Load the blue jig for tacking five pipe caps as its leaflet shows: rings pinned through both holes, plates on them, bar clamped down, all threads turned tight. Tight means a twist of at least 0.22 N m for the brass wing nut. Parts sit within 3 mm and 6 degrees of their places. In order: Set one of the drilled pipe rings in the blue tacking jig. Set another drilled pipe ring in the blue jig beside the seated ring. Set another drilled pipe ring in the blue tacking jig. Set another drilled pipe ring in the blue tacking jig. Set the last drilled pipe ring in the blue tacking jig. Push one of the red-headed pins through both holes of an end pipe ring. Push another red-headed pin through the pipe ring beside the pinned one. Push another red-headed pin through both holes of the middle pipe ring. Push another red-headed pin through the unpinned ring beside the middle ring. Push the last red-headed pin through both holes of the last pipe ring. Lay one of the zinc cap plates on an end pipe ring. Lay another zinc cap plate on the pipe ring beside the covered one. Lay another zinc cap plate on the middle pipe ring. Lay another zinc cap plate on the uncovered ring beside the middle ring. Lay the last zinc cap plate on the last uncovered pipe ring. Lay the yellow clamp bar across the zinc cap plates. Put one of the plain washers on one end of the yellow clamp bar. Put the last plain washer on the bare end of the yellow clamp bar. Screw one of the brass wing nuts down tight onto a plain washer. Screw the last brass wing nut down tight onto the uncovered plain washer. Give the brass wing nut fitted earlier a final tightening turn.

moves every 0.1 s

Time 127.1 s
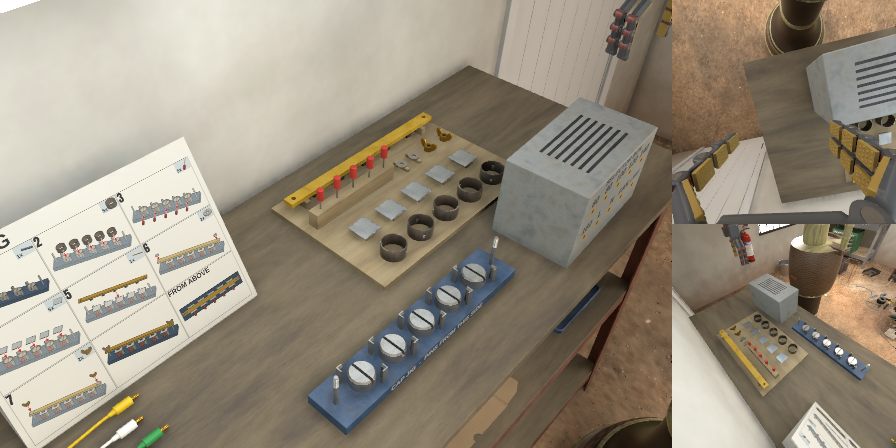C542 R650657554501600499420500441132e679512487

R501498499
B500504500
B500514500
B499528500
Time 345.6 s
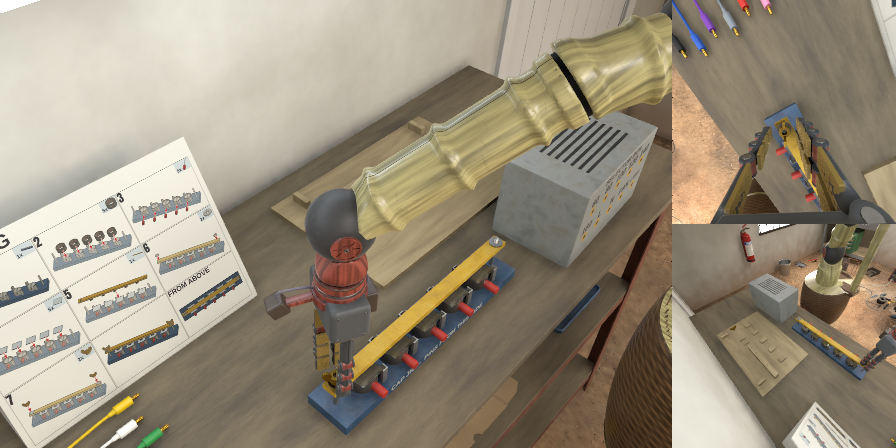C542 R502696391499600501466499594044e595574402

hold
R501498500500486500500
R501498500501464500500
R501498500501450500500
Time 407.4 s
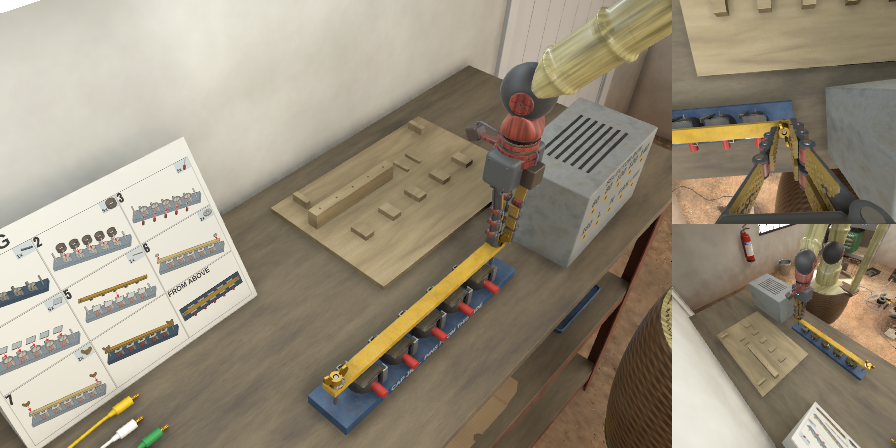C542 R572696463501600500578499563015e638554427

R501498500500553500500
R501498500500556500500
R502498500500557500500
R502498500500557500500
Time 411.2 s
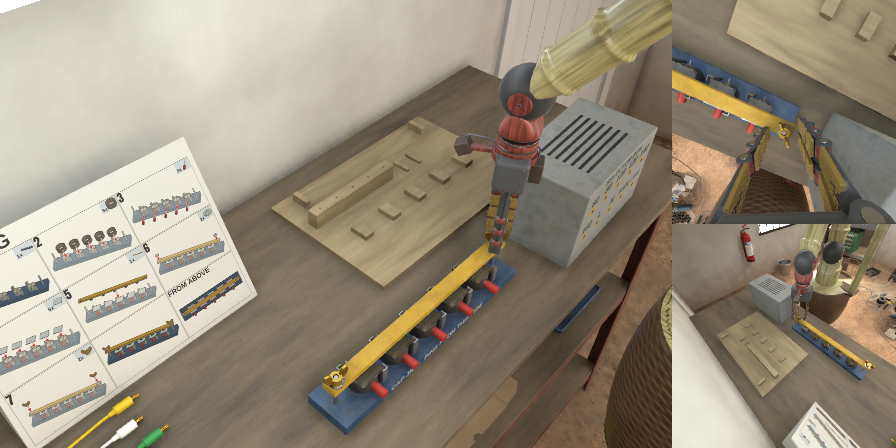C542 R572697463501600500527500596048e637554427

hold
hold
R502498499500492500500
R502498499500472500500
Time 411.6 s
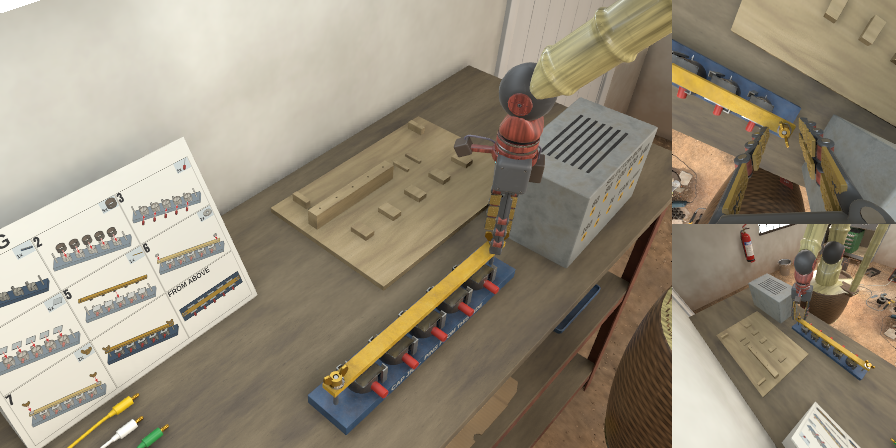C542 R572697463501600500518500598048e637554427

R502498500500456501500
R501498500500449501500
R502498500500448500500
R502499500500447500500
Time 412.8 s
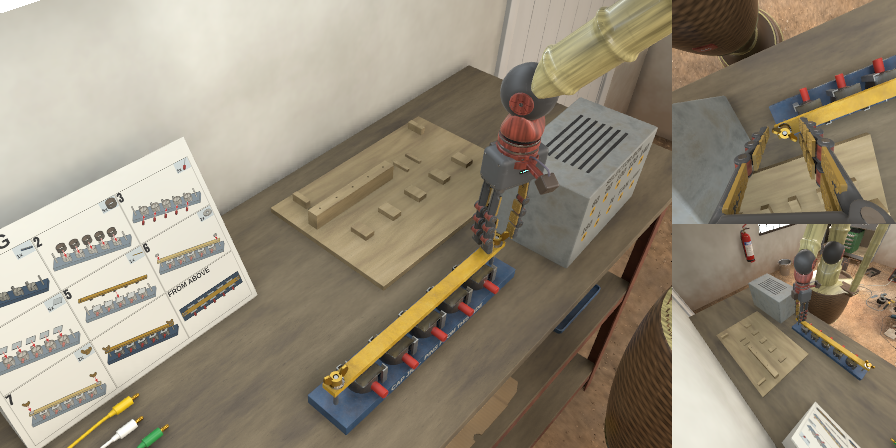C542 R572697463501600500411501455048e638554427

R501498500500456500461
R501498500500476500500
hold
hold
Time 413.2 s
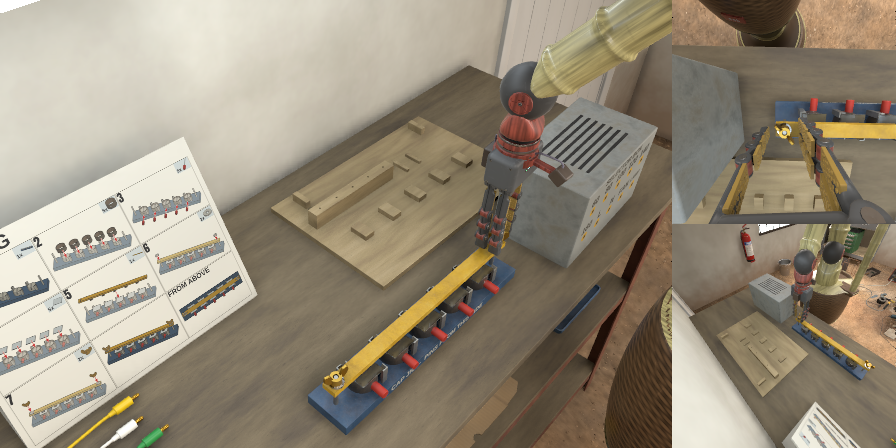C542 R572697463501600500436500423044e638554427

hold
hold
hold
hold
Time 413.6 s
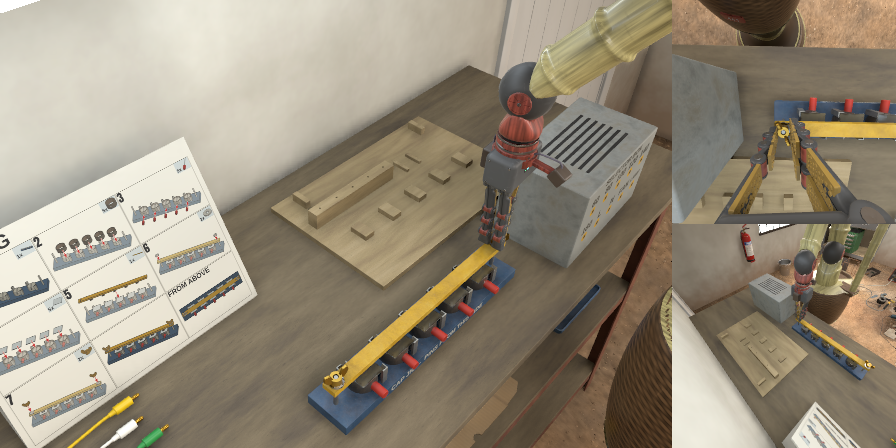C542 R572697463501600500436500423017e638554427

hold
hold
hold
hold
R502498499500503500500
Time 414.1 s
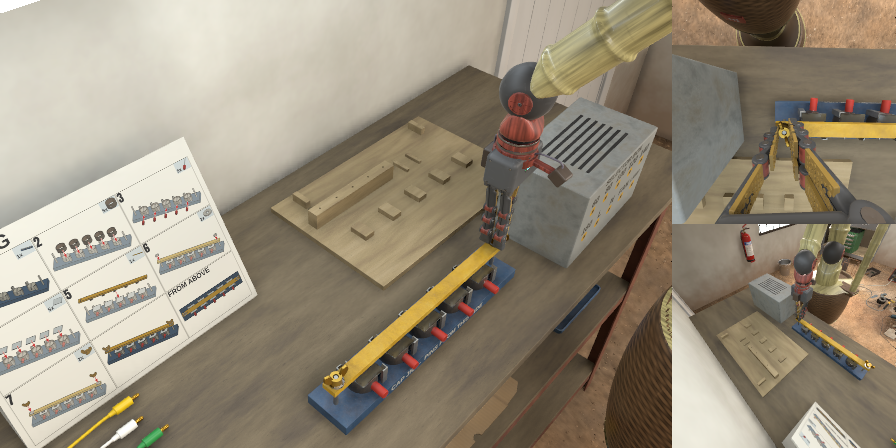C542 R572697463501600500435500424015e638554427

R502498499500510500500
R502498499500517500500
R502498499500520500500
R502498499500521500500
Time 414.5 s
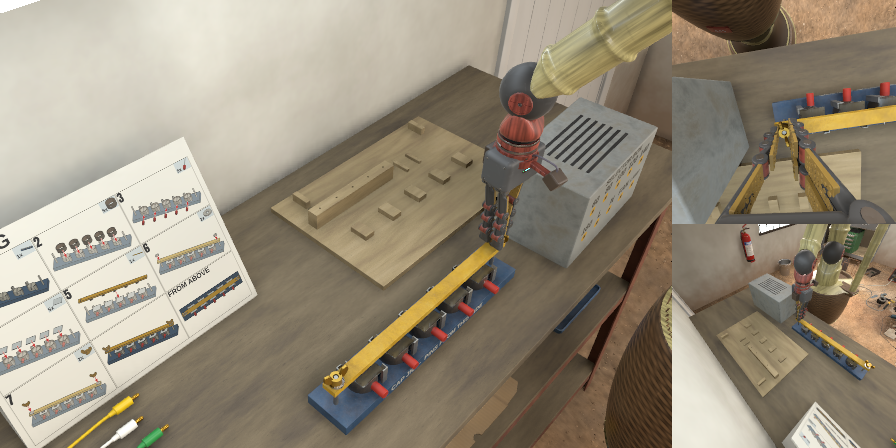C542 R572697463501600500421501438015e638554427

R502498499500521500500
R502498499500521500500
R502498499500521500500
R502498499500521500500
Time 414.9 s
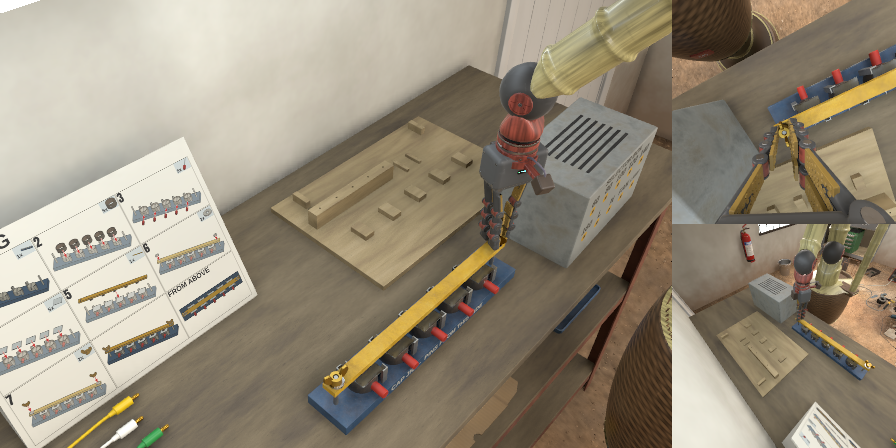C542 R572697463501600500408501461015e638554427

R502498499500521500500
R502498499500521500500
R502498499500521500500
R502498499500521500500
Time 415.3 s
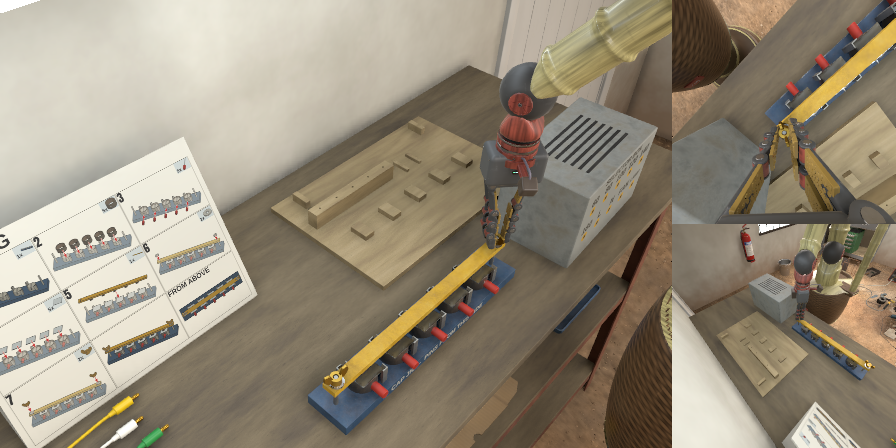C542 R572697463501600500400501491015e638554427

R502498499500521500500
R502498499500522500500
R502498499500522500500
R502498499500519501500
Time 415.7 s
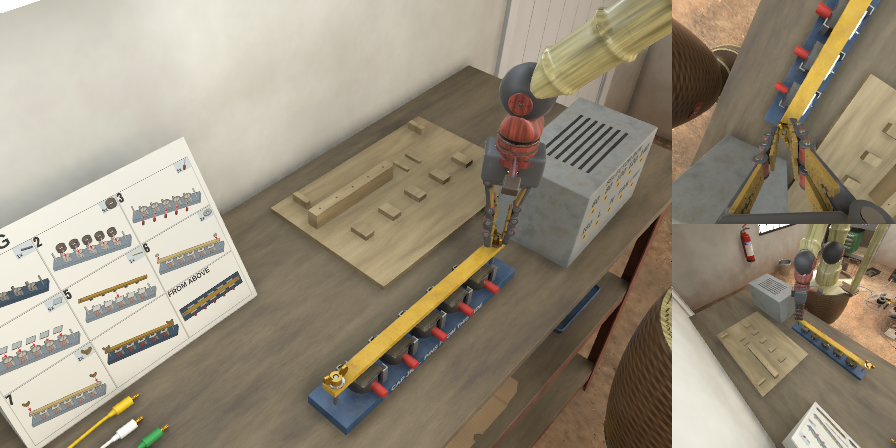C542 R572697463501600500402501521015e638554427

R502498499500514501500
R502498499500510500500
R502498499500508500500
R502498499500508500500
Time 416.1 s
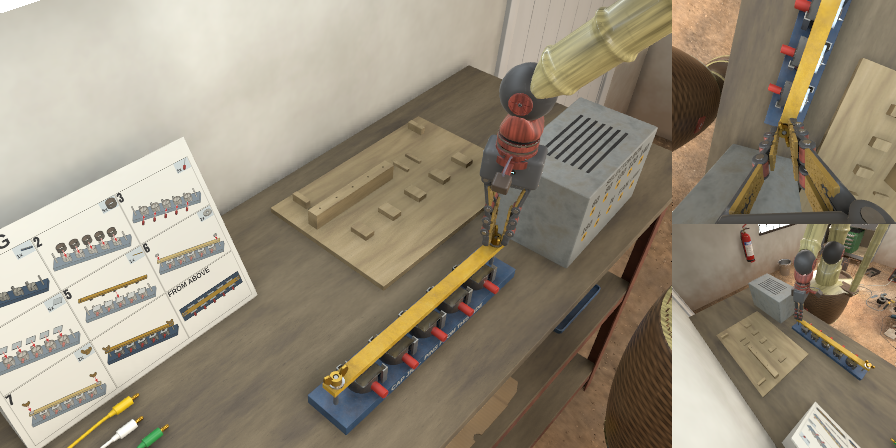C542 R572697463501600500408501539015e638554427

R502498499500508500500
R502498499500508500500
R502498499500508500500
R502498499500508501500
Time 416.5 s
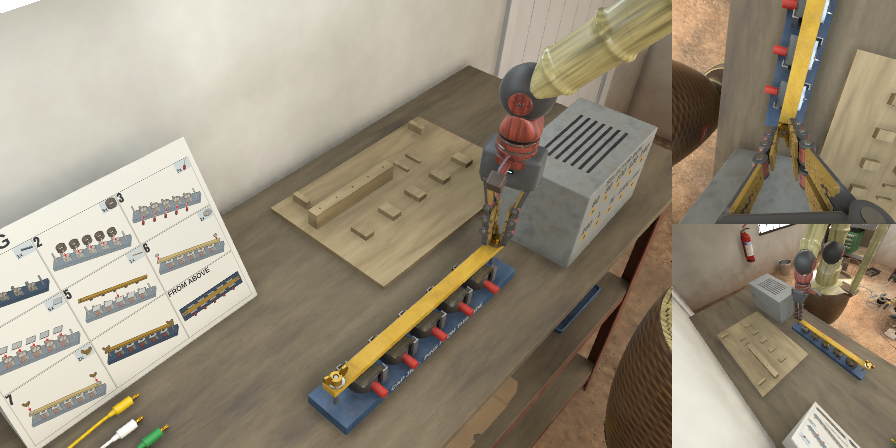C542 R572697463501600500413501549015e638554427

R502498499500508501500
R502498499500508500500
R502498499500508500500
R502498499500508500500
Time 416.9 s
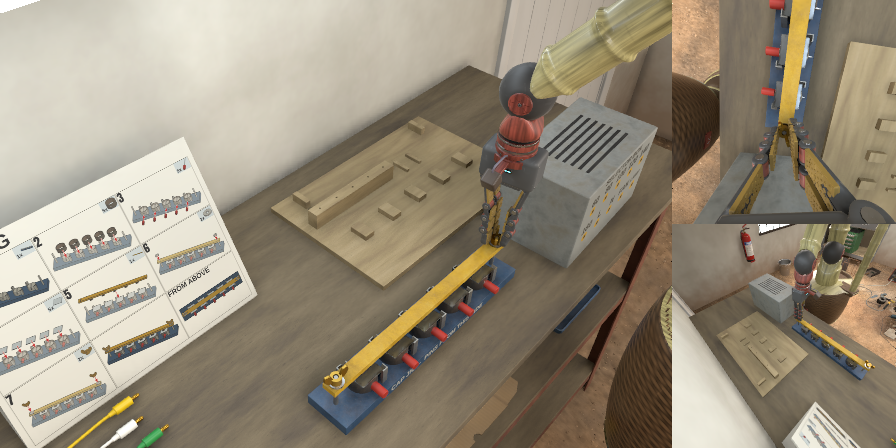C542 R572697463501600500418501557015e638554427

R502498499500508501500
R502498499500508501500
R502498499500508500500
R502498499500508500500
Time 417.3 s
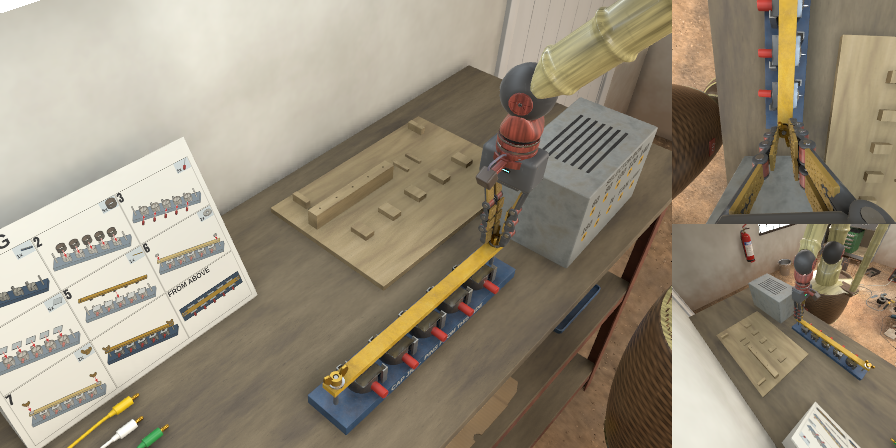C542 R572697463501600500424501565015e638554427

R502498499500508500500
R502498499500508501500
R502498499500508501500
R502498499500508500500
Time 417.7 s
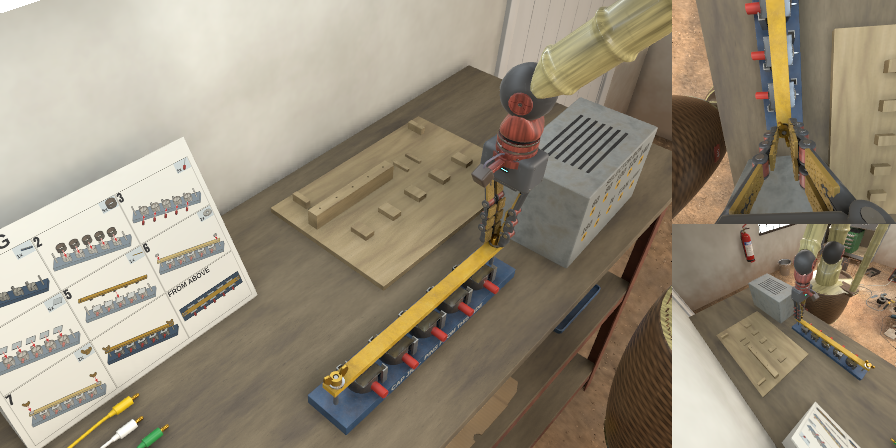C542 R572697463501600500430501572015e638554427

R502498499500509500500
R502498499501509500500
R502498499501508501500
R502498499500508501500
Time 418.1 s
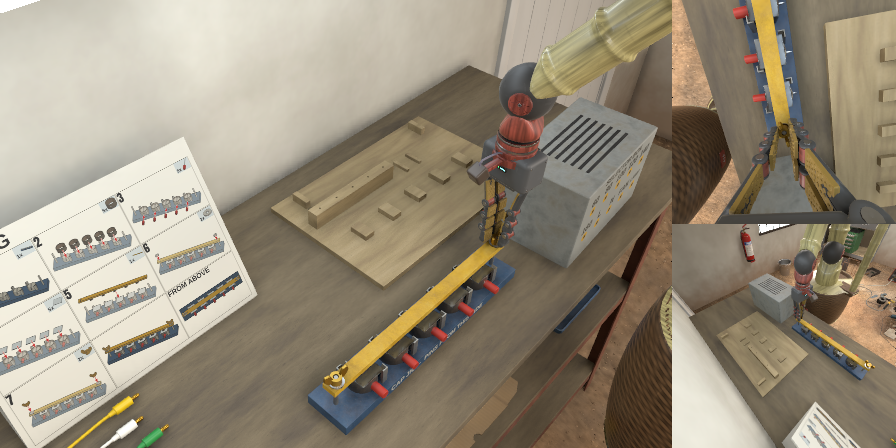C542 R572697463501600500438501579015e638554427

R502498499500508500500
R501498500500497500500
hold
hold
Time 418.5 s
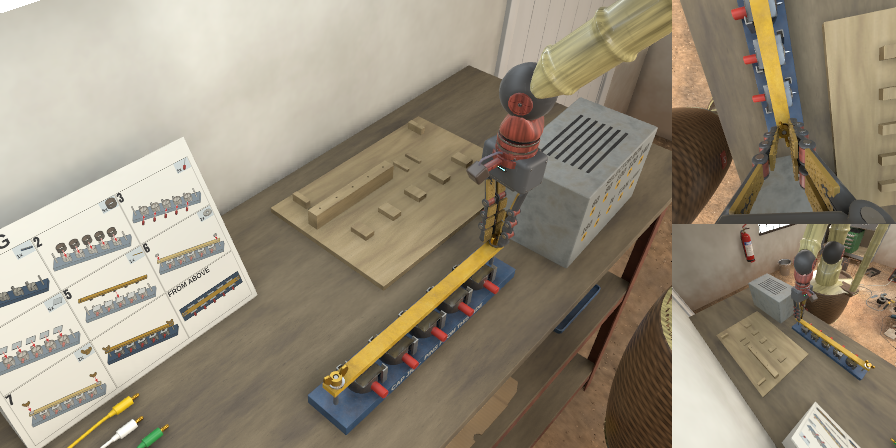C542 R572697463501600500438501579015e638554427

hold
hold
R501498500500500500519
hold
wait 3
